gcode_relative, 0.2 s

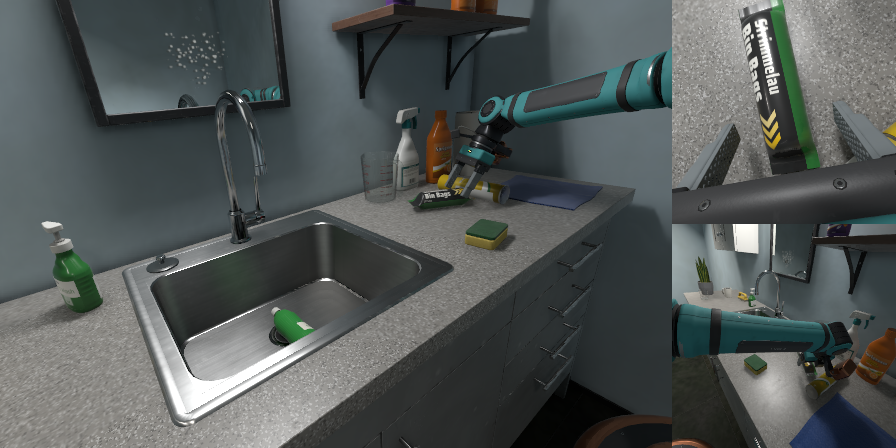R 726 -78 223, 23 42 -88, 87 -49 0, 92. Camera 175 766 523, 75 -54 -38, -61 -79 -7

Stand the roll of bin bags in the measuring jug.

G91 G1 X1.0 Y1.4 Z-13.0
